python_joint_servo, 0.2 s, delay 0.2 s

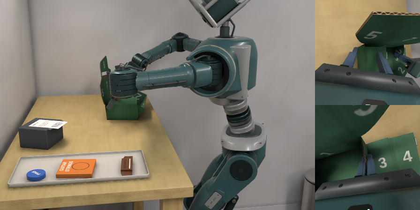R joints 97 38 -106 107 -112 66 -117, 522 -130 36, 42 7 -91, 21 -98 3, 3. L joints 88 46 -93 123 -128 60 -84, 482 78 81, 57 -34 -75, 0 -91 41, 52. Torso joints 390. Base. Camera -157 1500 512, 28 -92 -27, -96 -29 0
right.servo_j([1.689, 0.669, -1.847, 1.861, -1.947, 1.143, -2.050])
right.gripper.move(0.003)
left.servo_j([1.534, 0.799, -1.631, 2.154, -2.239, 1.053, -1.472])
left.gripper.move(0.052)
torso.move(0.390)
base.move(0.000, 0.000, 0.000)

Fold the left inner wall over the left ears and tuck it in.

right.servo_j([1.776, 0.693, -1.773, 1.915, -1.807, 1.291, -1.685])
right.gripper.move(0.045)
left.servo_j([1.526, 0.789, -1.646, 2.139, -2.238, 1.058, -1.483])
torso.move(0.392)
base.move(0.000, 0.000, -0.001)
